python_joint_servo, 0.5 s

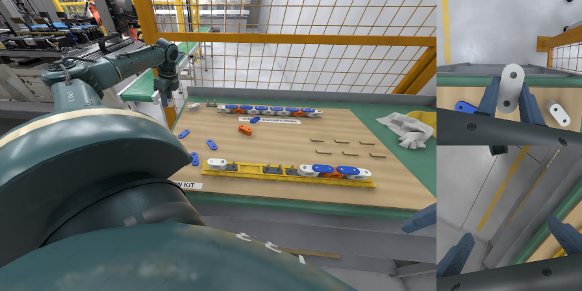R joints 98 40 -84 114 -79 98 -105, 394 -134 178, 0 0 -100, 0 100 0, 110. L joints 64 93 -62 76 76 -96 -74, 309 690 119, -14 22 -97, 83 56 1, 27. Torso joints 366. Base. Head 50 44. Camera 82 63 458, 46 55 -69, 77 -64 0
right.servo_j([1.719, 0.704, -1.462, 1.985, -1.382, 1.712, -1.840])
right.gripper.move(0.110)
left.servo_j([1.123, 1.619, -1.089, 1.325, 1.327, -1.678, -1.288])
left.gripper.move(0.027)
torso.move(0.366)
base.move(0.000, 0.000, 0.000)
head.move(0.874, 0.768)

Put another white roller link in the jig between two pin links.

left.servo_j([1.107, 1.530, -1.043, 1.707, 1.390, -1.814, -0.777])
left.gripper.move(0.000)
